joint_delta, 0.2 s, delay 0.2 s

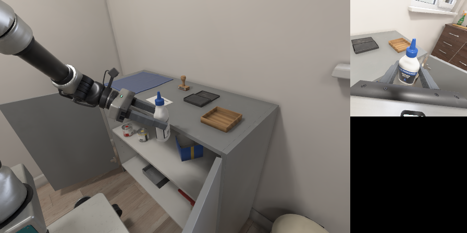R joints 65 26 79 140 68 -68 134, 493 -137 431, 64 -60 -48, -68 -73 0, 63. Torso joints 20. Camera 199 -533 730, 57 65 -51, 72 -69 -7

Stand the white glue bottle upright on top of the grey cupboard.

R397537473343548498365496
